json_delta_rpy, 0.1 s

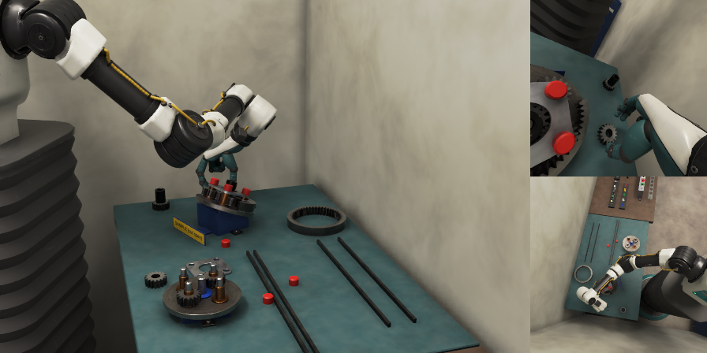R 393 -384 905, 0 3 -100, 3 100 3, 50, tips 14 14 124, 24 79 125, 6 79 125, -10 41 66, -22 39 59. Base. Camera -1165 -857 1491, 92 21 -33, 21 -98 -1

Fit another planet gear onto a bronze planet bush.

{}
